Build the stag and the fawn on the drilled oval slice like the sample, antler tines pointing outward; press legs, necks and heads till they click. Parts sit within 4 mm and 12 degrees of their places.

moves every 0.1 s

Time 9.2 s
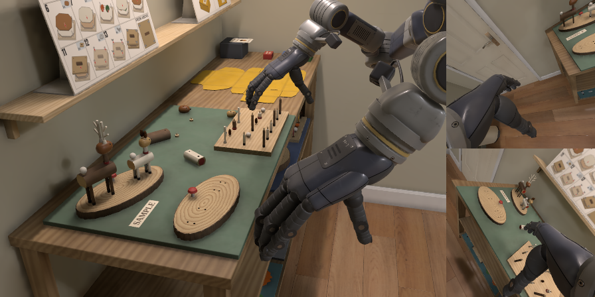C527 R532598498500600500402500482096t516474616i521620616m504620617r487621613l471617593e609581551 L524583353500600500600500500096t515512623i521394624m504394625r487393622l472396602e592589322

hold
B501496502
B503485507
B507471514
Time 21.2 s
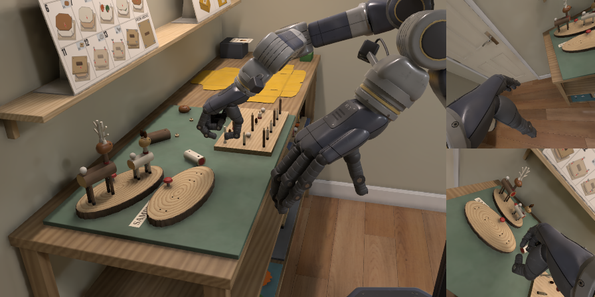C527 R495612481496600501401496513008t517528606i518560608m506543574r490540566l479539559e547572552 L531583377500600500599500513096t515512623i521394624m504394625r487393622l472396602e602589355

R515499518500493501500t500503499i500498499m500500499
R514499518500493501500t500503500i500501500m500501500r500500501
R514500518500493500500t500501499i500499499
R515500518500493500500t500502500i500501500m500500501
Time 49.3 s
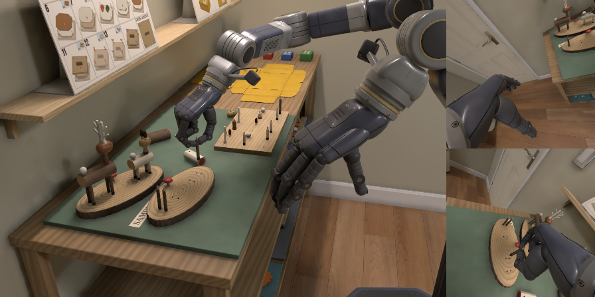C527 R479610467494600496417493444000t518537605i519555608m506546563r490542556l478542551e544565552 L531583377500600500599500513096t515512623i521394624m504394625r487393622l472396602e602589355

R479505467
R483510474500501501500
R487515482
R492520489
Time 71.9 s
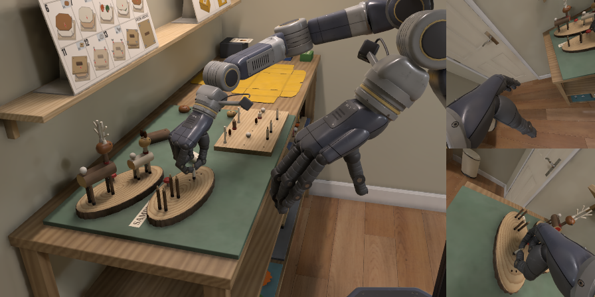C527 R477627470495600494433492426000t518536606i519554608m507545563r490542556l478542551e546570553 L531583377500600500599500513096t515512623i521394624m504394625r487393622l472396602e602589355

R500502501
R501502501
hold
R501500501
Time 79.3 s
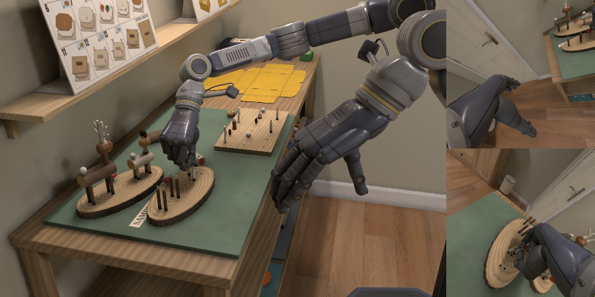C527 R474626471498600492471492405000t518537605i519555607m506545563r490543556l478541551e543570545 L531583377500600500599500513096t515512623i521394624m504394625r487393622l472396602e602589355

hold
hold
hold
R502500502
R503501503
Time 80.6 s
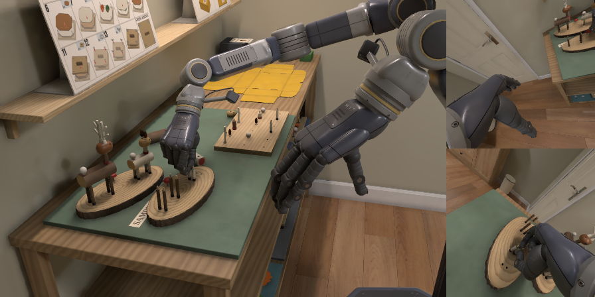C527 R474628471498600492471492405000t518537605i519555607m506545563r490543556l478541551e543571544 L531583377500600500599500513096t515512623i521394624m504394625r487393622l472396602e602589355

hold
hold
Rt500503499i500497499
Rt500501500i500499500
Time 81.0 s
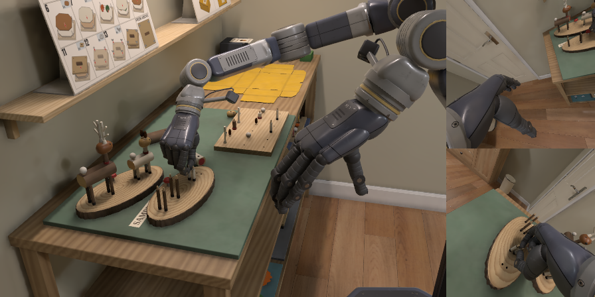C527 R474629471498600492471492405000t518537605i519555607m506545563r490543556l478541551e543571544 L531583377500600500599500513096t515512623i521394624m504394625r487393622l472396602e602589355

Rt500499500i500501500
Rt500498500i500502500
Rt500496500i499503499
hold
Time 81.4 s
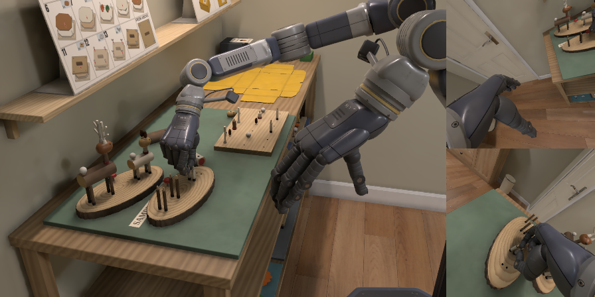C527 R474628471498600492471492405001t517534606i519557607m506545563r490543556l478541551e543571544 L531583377500600500599500513096t515512623i521394624m504394625r487393622l472396602e602589355

Rt500498500i499504500m500499502r500499502l500499501
Rt500500501m500499506l500499503
Rm500499508r500498506l501498506
Rm500499507r500499504
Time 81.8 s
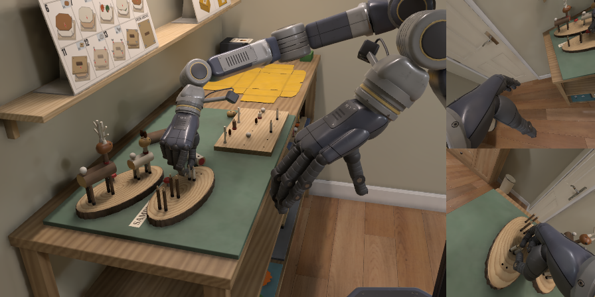C527 R474628471498600492471492405004t517533606i518560607m506543566r490542558l478540553e543571544 L531583377500600500599500513096t515512623i521394624m504394625r487393622l472396602e602589355

R501498501m500500505
R501493501m500500502r500500502l500500503
R502486502m500500502r500500502l500500502
R505480506500501500500m500501502r500500502e500489511
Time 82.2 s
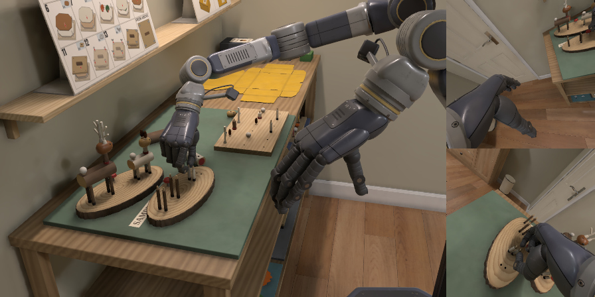C527 R474626471498600492471492405004t517533607i518561608m506543572r490541563l478539558e543570545 L531583377500600500599500513096t515512623i521394624m504394625r487393622l472396602e602589355

R510478512500503500500r500500502l500500501e503488520
R517484521500505500500r500500502e510493530
R524491529500506500500
R529496536500508500500
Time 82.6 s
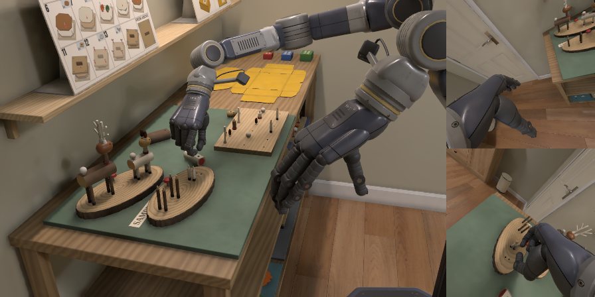C527 R481619480497600493464492407004t517533607i518561608m506544574r490541565l478539559e549567559 L531583377500600500599500513096t515512623i521394624m504394625r487393622l472396602e602589355

R532499540500510500500r500499501
R533500541500510499500e536500542
R534500540500510499500e539498539
R533499540500511500500e541497535
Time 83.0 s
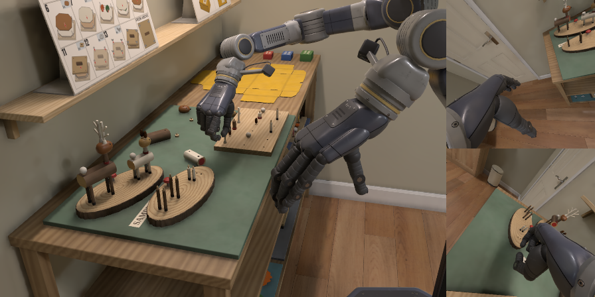C527 R495619497496600493450492414004t517533607i518561608m506544574r490540566l478539559e565567577 L531583377500600500599500513096t515512623i521394624m504394625r487393622l472396602e602589355

R533500540500512500500e544497531
R533500541500512499500e547498527
R533499541500511499500e549498523
R533500540500510499500e552498519
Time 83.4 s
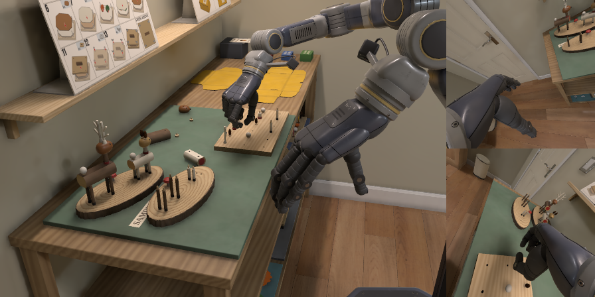C527 R510619515495600494435492424004t517533607i518561608m506544574r490540566l478539559e587566590 L531583377500600500599500513096t515512623i521394624m504394625r487393622l472396602e602589355

R532500540500510500500e554498514
R531500539500510500500e553497509
R530501536501509499500
R524507528501506499500
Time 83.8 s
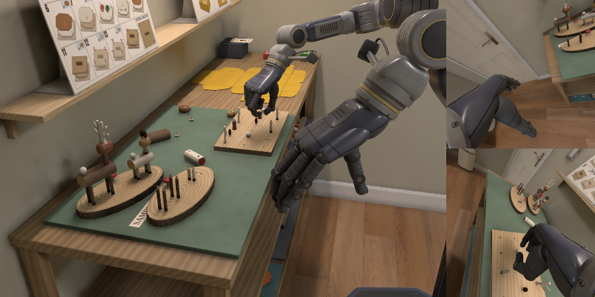C527 R524619532494600495424492435004t517533607i518561608m506544574r490540566l478539559e612565594 L531582377500600500599500513096t515512623i521394624m504394625r487393622l472396602e602589355

R516514520500504500500
R508519511
R503521505500501499500
R501517501
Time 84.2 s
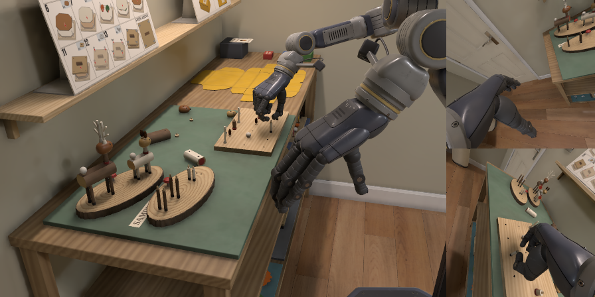C527 R529627537494600495422492438004t517533607i518561608m506544574r490540566l478539559e620569592 L531583377500600500599500513096t515512623i521394624m504394625r487393622l472396602e602589355

R501511500
hold
R501501500
hold
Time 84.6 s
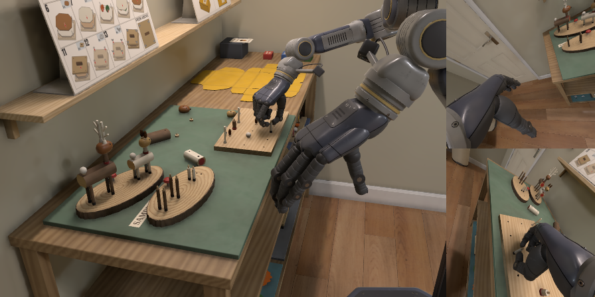C527 R529630538494600495422492438004t517533607i518561608m506544574r490540566l478539559e620571591 L531582377500600500599500513096t515512623i521394624m504394625r487393622l472396602e602589355

hold
hold
Rt500505499i501495500
hold
Rt500504500
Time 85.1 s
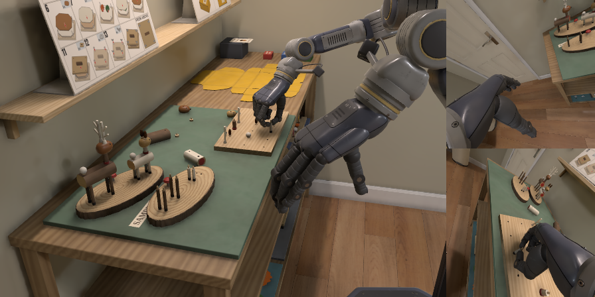C527 R529630537494600495422492438000t517537606i519557608m506544574r490540566l478539559e620571591 L531583377500600500599500513096t515512623i521394624m504394625r487393622l472396602e602589355

Ri500495500
Rt500498499i500499499
Rt500500498i500498498m500500497r500501498l501501498
R501496500r500500497
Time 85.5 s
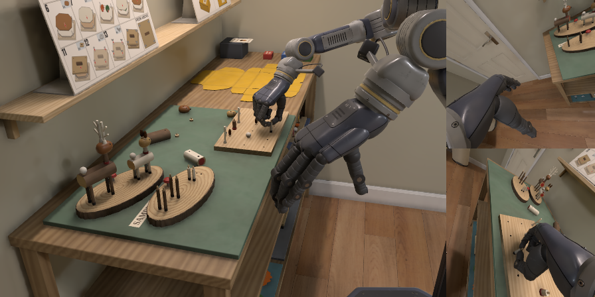C527 R529630537494600495422492438000t517536606i519556607m506544574r490540566l478539559e620571591 L531583377500600500599500513096t515512623i521394624m504394625r487393622l472396602e602589355

R501490500t501503499i501497499m500500497r500500497l501501497
R500484498m500500497r500500497e496489504
R497479495500501500500m500500497r500500497l500500498
R492479490500503500500t500503499m500500497r500500497l500500498
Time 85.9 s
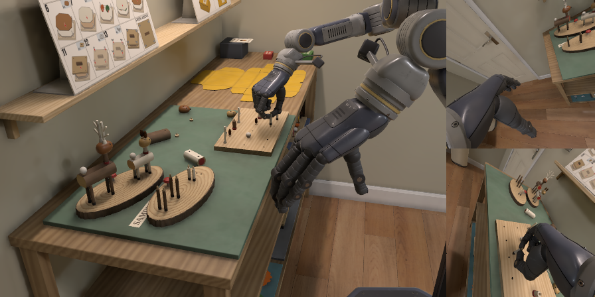C527 R527622536494600495421492439000t518536606i519555607m506544569r490540561l479540555e618567593 L531582377500600500599500513096t515512623i521394624m504394625r487393622l472396602e602589355

R486483483500505501500i500497499m500500497r500500497l500500498
R480489476500506500500m500500497l500501498
R474495469500507500500m500500497r500501498l500501498
R470498465500509501500t500504499i500497499
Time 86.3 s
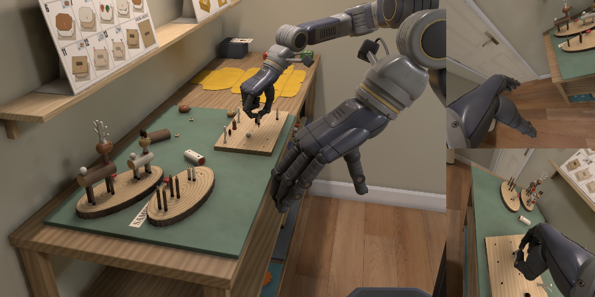C527 R519618527494600496416493446000t517537606i519555607m506544566r490540559l479541553e604567593 L531582377500600500599500513096t515512623i521394624m504394625r487393622l472396602e602589355

R469499463500510500500t501504498m500501498r500501499
R469499462500511500500i501496498r499501498l500501499
R469499462500511501500t501504498
R469499462500511501500m500500499e450509470
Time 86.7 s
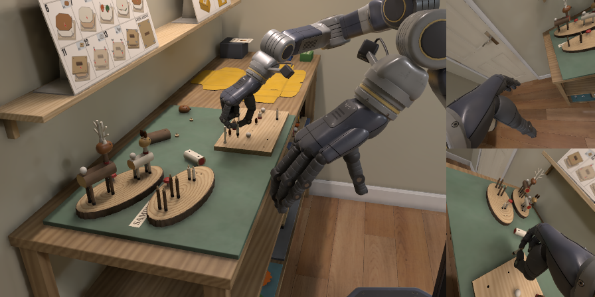C527 R502618508493600497408493462000t518537606i519555608m506545564r490542557l478542552e580574584 L531583377500600500599500513096t515512623i521394624m504394625r487393622l472396602e602589355

R469500461500511501500r500501499l500500499e451505466
R468500462500511501500e454502463
R469500462500510500500
R470500464500509500500
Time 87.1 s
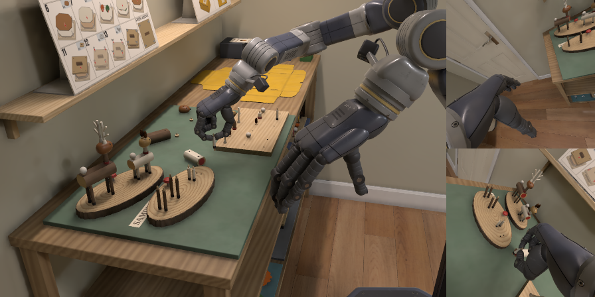C527 R487619491493600498403493477000t518537606i519555608m506545563r490542556l478542551e560575568 L531583377500600500599500513096t515512623i521394624m504394625r487393622l472396602e602589355

R473501466500508501500
R479505473500506501500
R486512483500504501500
R493515492500503501500
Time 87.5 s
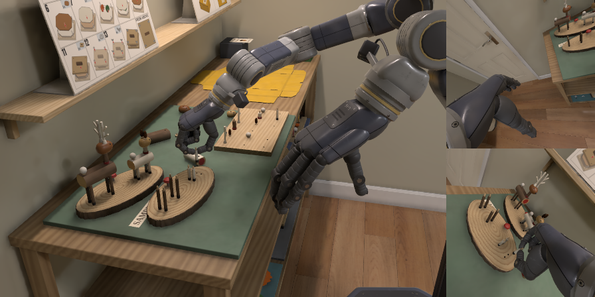C527 R478622481493600499401493485000t518537606i519555608m506545563r490542556l478542551e550576554 L531583377500600500599500513096t515512623i521394624m504394625r487393622l472396602e602589355

R498513498e499503495
R500508501
R501503501
hold
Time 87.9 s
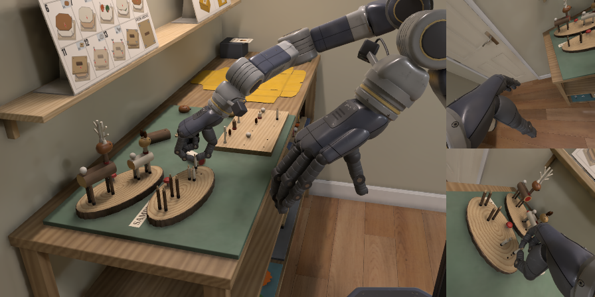C527 R478626480492600499401492486000t518537606i519555608m506545563r490542556l478542551e549577553 L531583377500600500599500513096t515512623i521394624m504394625r487393622l472396602e602589355

hold
hold
R502500502
R502501502
R501502502
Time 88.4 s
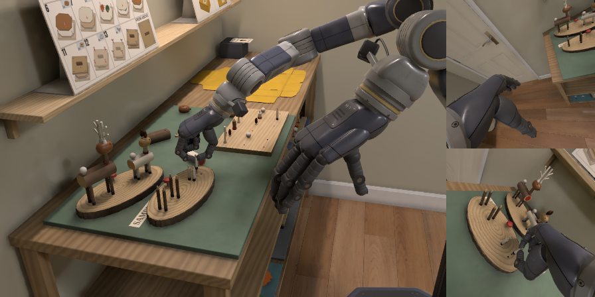C527 R478626481492600499401492486000t518537606i519555608m506545563r490542556l478542551e550577553 L531583377500600500599500513096t515512623i521394624m504394625r487393622l472396602e602589355

R500503502
R499503502
R499503502
R501503501
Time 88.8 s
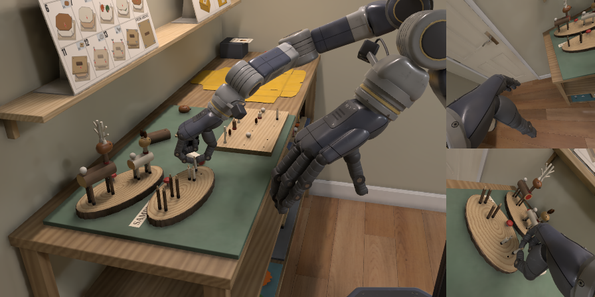C527 R478628481492600499401492486000t518537606i519555608m506545563r490542556l478542551e550578553 L531583377500600500599500513096t515512623i521394624m504394625r487393622l472396602e602589355

R502503500
hold
hold
hold
Rt500502499i500498499
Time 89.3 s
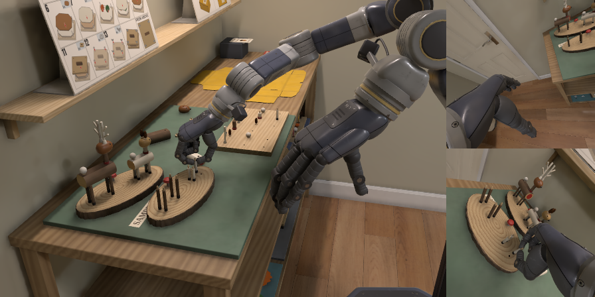C527 R478628481492600499401492486000t518537606i519555608m506545563r490542556l478542551e550578553 L531583377500600500599500513096t515512623i521394624m504394625r487393622l472396602e602589355

Rt500501500i500499500
Rt500498500i500502500
Rt500497500i500503500
Rt500496501i500504499
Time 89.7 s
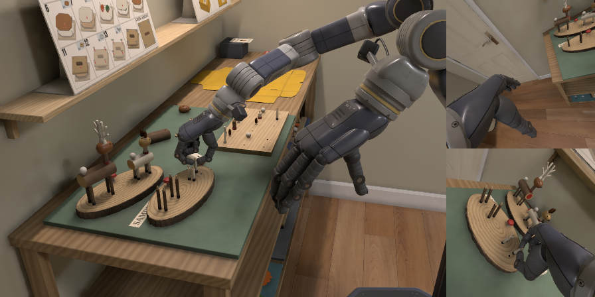C527 R478628481492600499401492486001t518535606i519556608m506545563r490542556l478542551e550578553 L531583377500600500599500513096t515512623i521394624m504394625r487393622l472396602e602589355

Rt500497500i500503500
Rt500499500i499503500m500499505r500500503l501498504
Rm500498507r500499504l500499503
Rm500498508r500500505l501498506
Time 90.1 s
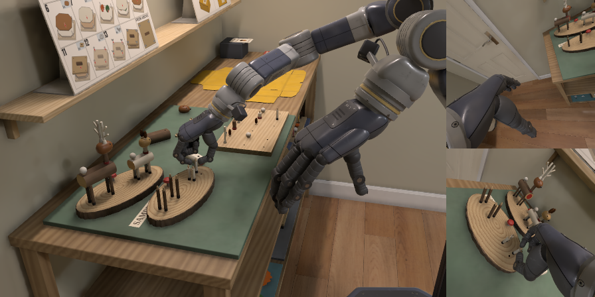C527 R478628481492600499401492486004t517533606i518560608m506543567r490542559l478540554e550578553 L531583377500600500599500513096t515512623i521394624m504394625r487393622l472396602e602589355

Ri500501500m500500506r500499504l500499503
R501496501r500500503l500500503
R501489501r500500502l500500502
R503483504500501500500m500500502r500500502
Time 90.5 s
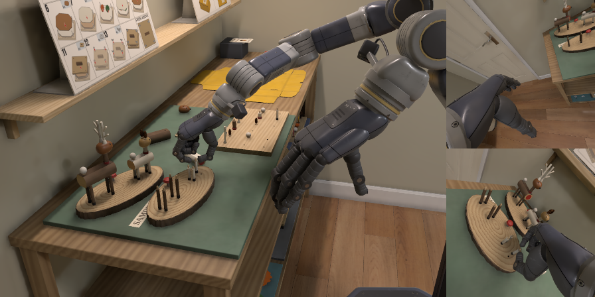C527 R478627481492600499401492486004t517533606i518561608m507543573r490541563l478540557e550578553 L531583377500600500599500513096t515512623i521394624m504394625r487393622l472396602e602589355

R507479509500502500500r500500502
R513481517499504500500l501500501e505493515
R520488527499507500500r500499501
R525494536500509500500r500499501
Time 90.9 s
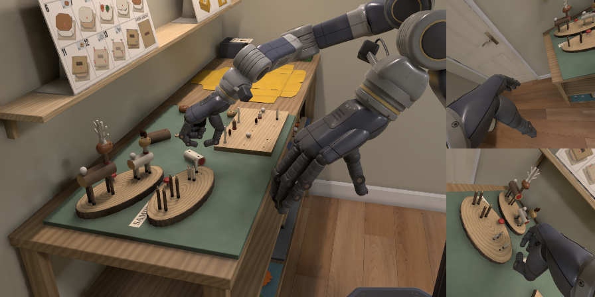C527 R483619488492600499401492493004t517533606i518561608m507543574r490541565l479539559e553576560 L531583377500600500599500513096t515512623i521394624m504394625r487393622l472396602e602589355

R529498541500510500500l500500501e525507528
R530499543500511500500e528506529
R531500543500512499500e531507527
R531500543501512499500e533507524
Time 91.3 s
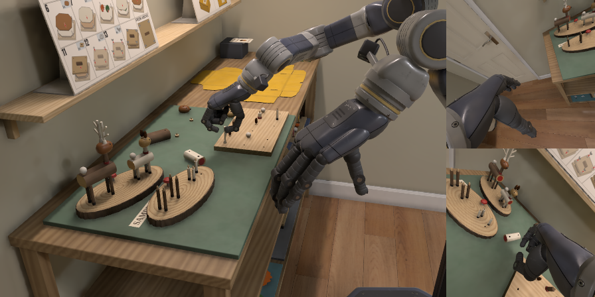C527 R496618506492600500401492509004t517533606i518561608m507543574r490540566l478539560e566579572 L531583377500600500599500513096t515512623i521394624m504394625r487393622l472396602e602589355

R531500543501513500500e535506523
R531501543500514500500e537506521
R530500544500513499500e539505519
R531500544500513499500e542503517
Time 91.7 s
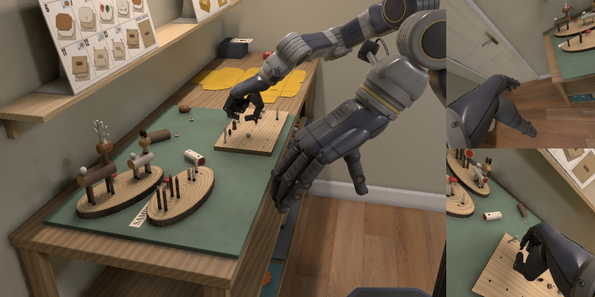C527 R510618525492600502405492529004t517533606i518561608m507543574r490540566l478539560e584582582 L531583377500600500599500513096t515512623i521394624m504394625r487393622l472396602e602589355

R531500543501513499500e543501515
R531500542501513500500e544498513
R530500543500512500500
R530500542500511499500
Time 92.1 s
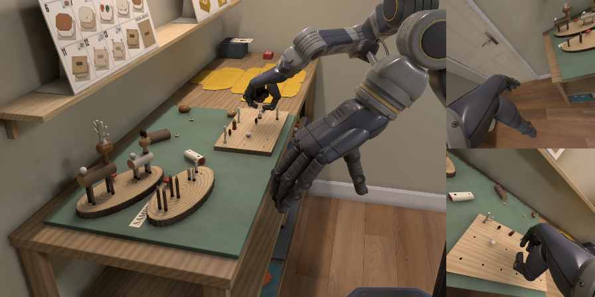C527 R522619542492600503411492545004t517533606i518561608m507543574r490540566l478539560e605582587 L531583377500600500599500513096t515512623i521394624m504394625r487393622l472396602e602589355

R529500541500510499500
R525504535500509500500e543492501
R519510526500507500500
R512516517501504500500
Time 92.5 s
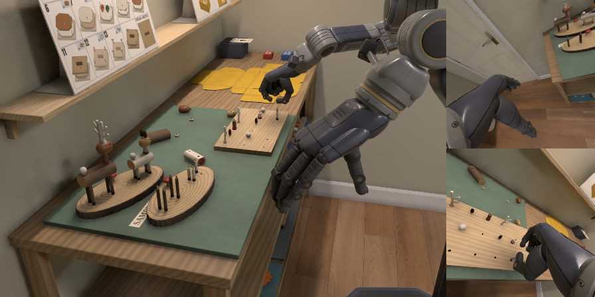C527 R535621559493600504419492558004t517533606i518561608m507543574r490540566l478539560e625579587 L531582377500600500599500513096t515512623i521394624m504394625r487393622l472396602e602589355

R506520508
R502520502e504503497
R501514500e500498501
R501508500e497497501
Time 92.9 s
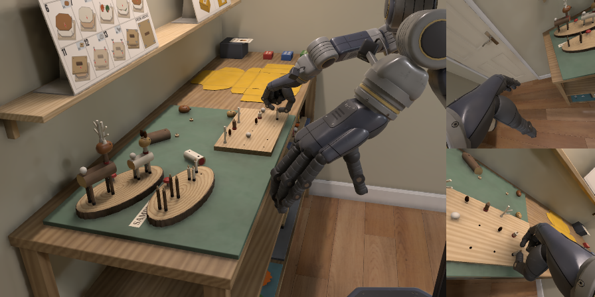C527 R536629561493600505420492559004t517533606i518561608m507543574r490540566l478539560e628580586 L531583377500600500599500513096t515512623i521394624m504394625r487393622l472396602e601589355

Re498498501
hold
hold
R500500499
hold
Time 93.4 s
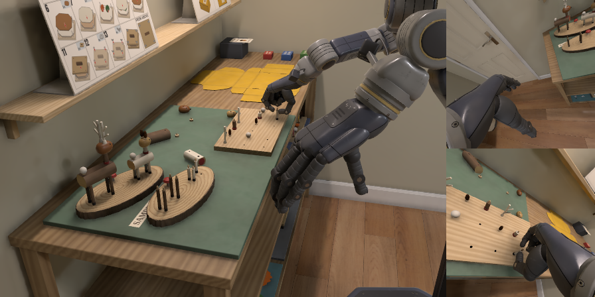C527 R536630561493600505420492559004t517533606i518561608m507543574r490540566l478539560e628580586 L531583377500600500599500513096t515512623i521394624m504394625r487393622l472396602e602589355

R501500499
hold
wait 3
Rt500504500i500495500
hold
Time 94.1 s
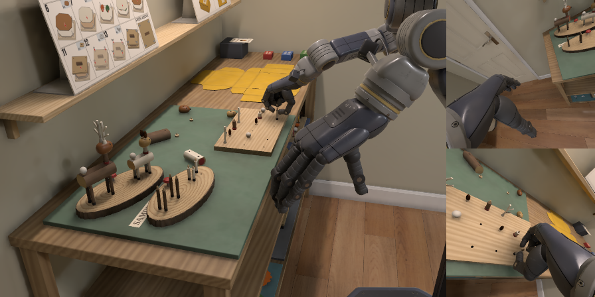C527 R536630561493600505420492559001t518535606i518559608m507543574r490540566l478539560e628580586 L531583377500600500599500513096t515512623i521394624m504394625r487393622l472396602e602589355

Ri500495500
Rt500502500i501495500
Rt500498500i500499500
Rt500499499i500498498m500500499l501500499
